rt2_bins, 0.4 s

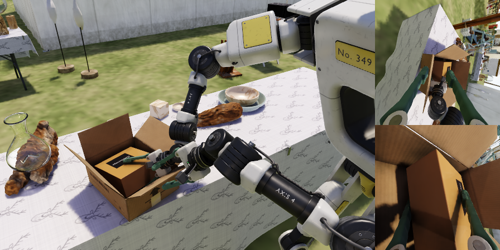R 684 -425 78, 72 -39 -58, 28 -60 75, 124. L 618 -160 278, 54 -52 -66, 29 -62 73, 50. Camera 750 484 856, -27 -81 -52, -95 32 -1

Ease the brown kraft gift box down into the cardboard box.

0 126 131 128 141 133 129 0 128 128 128 128 128 128 151
